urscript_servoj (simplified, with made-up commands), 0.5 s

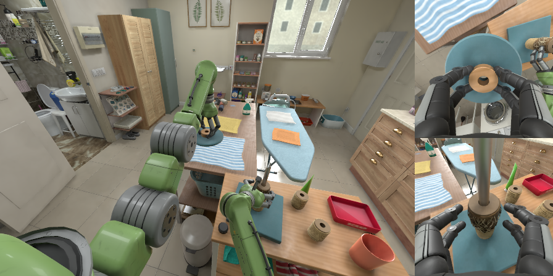R joints -36 -12 58 69 102 95 -65, 608 -48 176, 79 -35 -51, -40 -91 0, 74, tips 19 -45 147, 18 44 147, -18 45 147, -18 -45 146. L joints 3 79 28 11 73 -162 138, 687 229 379, 0 -1 -100, -38 -93 0, 33, tips 18 24 146, 18 -26 146, -18 -25 146, -18 24 146. Torso joints 822. Camera 120 30 749, 79 27 -56, 33 -95 0
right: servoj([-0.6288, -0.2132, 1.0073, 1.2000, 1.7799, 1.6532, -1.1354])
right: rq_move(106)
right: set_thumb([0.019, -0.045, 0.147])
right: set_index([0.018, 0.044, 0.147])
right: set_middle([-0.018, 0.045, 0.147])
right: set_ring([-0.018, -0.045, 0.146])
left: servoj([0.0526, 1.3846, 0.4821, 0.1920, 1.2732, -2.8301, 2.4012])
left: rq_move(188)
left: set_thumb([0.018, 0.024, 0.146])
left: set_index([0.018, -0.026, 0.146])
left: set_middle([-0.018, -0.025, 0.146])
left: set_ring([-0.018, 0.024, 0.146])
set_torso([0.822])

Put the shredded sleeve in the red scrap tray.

right: servoj([-0.5872, -0.1736, 0.9781, 1.1712, 1.8240, 1.5941, -1.1218])
right: rq_move(103)
right: set_thumb([0.019, -0.046, 0.147])
right: set_index([0.018, 0.045, 0.147])
right: set_middle([-0.018, 0.046, 0.147])
right: set_ring([-0.018, -0.046, 0.146])
left: servoj([0.0527, 1.3851, 0.4861, 0.1876, 1.2747, -2.8317, 2.4026])
left: rq_move(218)
left: set_thumb([0.017, -0.008, 0.130])
left: set_index([0.020, 0.019, 0.121])
left: set_middle([-0.015, 0.018, 0.123])
left: set_ring([-0.015, -0.019, 0.123])
